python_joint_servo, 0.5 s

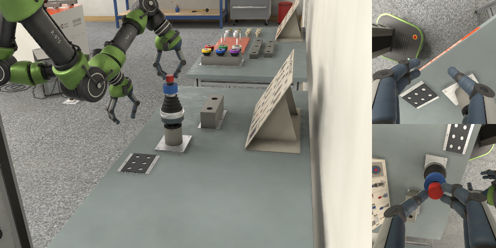R joints -43 24 99 -33 -97 -135, 512 101 275, 0 0 -100, -97 24 0, 21, tips 0 -18 146, 12 21 146, -12 18 146. L joints -15 -28 125 -23 -64 -143, 344 192 101, 0 0 -100, 95 31 0, 50, tips 0 35 146, 12 -33 147, -12 -33 147. Torso joints 727. Base. Camera 224 -1252 706, 22 88 -41, 96 -26 -5
right.servo_j([-0.753, 0.421, 1.735, -0.578, -1.702, -2.356])
right.gripper.move(0.021)
right.move_thumb(0.000, -0.018, 0.146)
right.move_index(0.012, 0.021, 0.146)
right.move_middle(-0.012, 0.018, 0.146)
left.servo_j([-0.260, -0.488, 2.185, -0.400, -1.115, -2.503])
left.gripper.move(0.050)
left.move_thumb(0.000, 0.035, 0.146)
left.move_index(0.012, -0.033, 0.147)
left.move_middle(-0.012, -0.033, 0.147)
torso.move(0.727)
base.move(0.000, 0.000, 0.000)

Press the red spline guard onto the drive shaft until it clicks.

right.servo_j([-0.754, 0.422, 1.741, -0.578, -1.707, -2.359])
right.gripper.move(0.023)
right.move_thumb(0.000, -0.020, 0.146)
right.move_index(0.012, 0.023, 0.147)
right.move_middle(-0.012, 0.020, 0.146)
left.servo_j([-0.260, -0.489, 2.184, -0.400, -1.114, -2.502])
left.move_thumb(0.000, 0.034, 0.145)
